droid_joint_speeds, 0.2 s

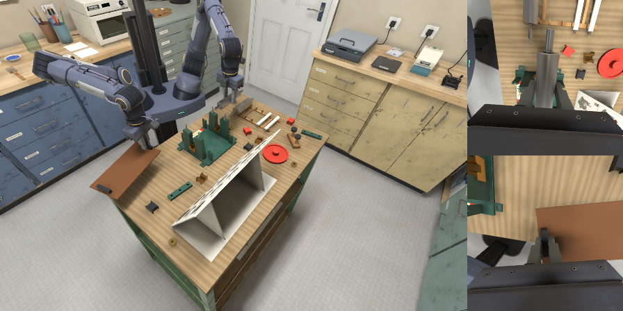R joints 27 43 58 89 -54 82 2, 502 -183 111, 0 0 -100, 63 -78 0, 12. L joints -26 20 -21 88 -14 76 122, 466 215 197, 0 1 -100, 92 39 0, 36. Torso joints 481. Base. Camera 1230 -195 777, -58 34 -74, 47 88 4

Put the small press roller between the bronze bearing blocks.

[0.00, 0.00, 0.00, 0.00, 0.00, 0.00, 0.00, 1.00, -0.28, 0.35, 0.14, -0.30, 0.10, 0.10, 0.41, 0.79, 0.000, 0.000, 0.000, 0.00]
